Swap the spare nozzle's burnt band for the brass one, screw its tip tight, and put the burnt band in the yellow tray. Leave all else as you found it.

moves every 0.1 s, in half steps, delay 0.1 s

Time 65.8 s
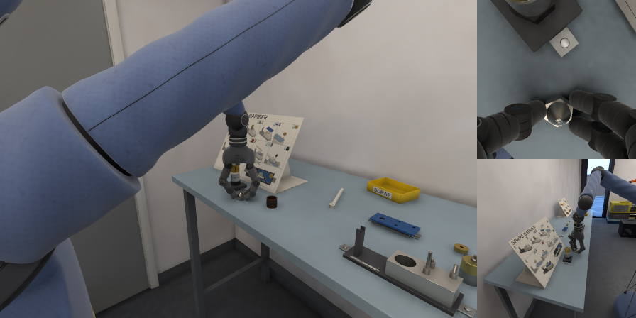C517 R498593456501600500600499492022t500478674i515521676m485524677e538465363

Ri500496500
Rt500507498m500491498
R496500499i500496499m500490498
R496492499500498500500t500508498i500496499
R496478501500496500500
R496452501500490500500
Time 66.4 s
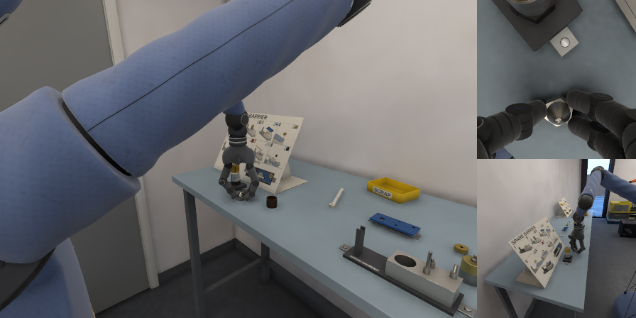C517 R498593456501600500600499492021t500478675i515520676m485524677e537465363

R496430501500486500500
R496410503500482500500t500509497i500496499m500489497
R497398509498476500500
R493402533498472500500
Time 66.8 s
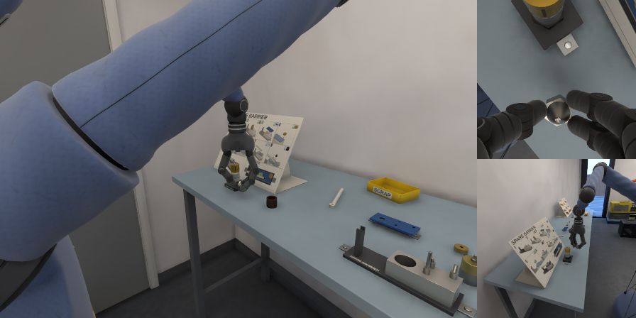C517 R498577456501600501600499505020t500478676i515519677m485523678e533454358

R487420561500468500500e444456533
R481452586500470500500
R480480596500472498500
R483498588500476498500
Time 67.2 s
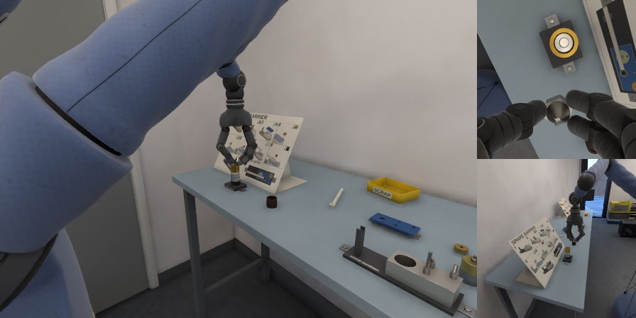C517 R495562470500600500596500527020t500478676i515519677m485523678e520447369

R486502569500482500500
R490508540
R495512517502496500500
R499508504
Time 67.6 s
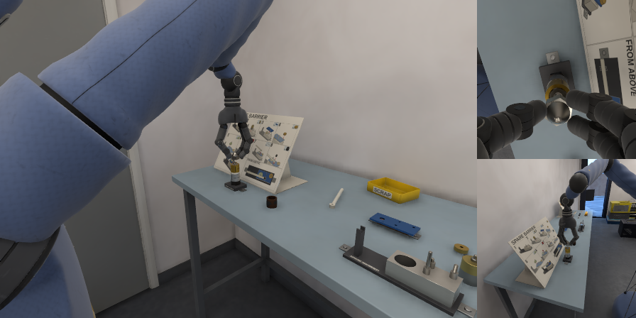C517 R493564483500600499593501537020t500478676i515519677m485523678e515449377

hold
R496498501
hold
hold
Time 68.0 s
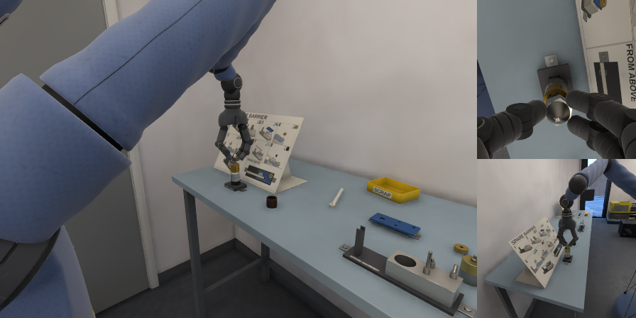C517 R493565483500600500593500538020t500478676i515519677m485523678e515450378

R494500499
R492504499
R494506501
R496506501
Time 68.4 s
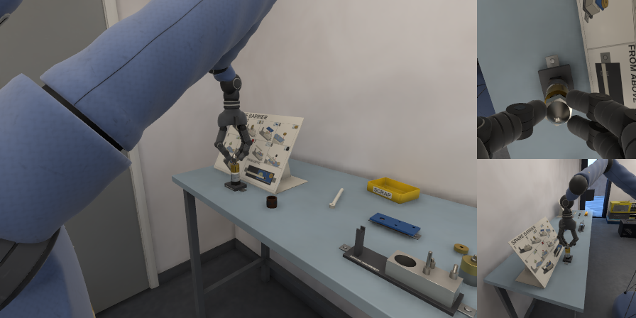C517 R493566483500600500593500538020t500478676i515519677m485523678e515450378

R498504500
R498504500
R498504500
R496504501
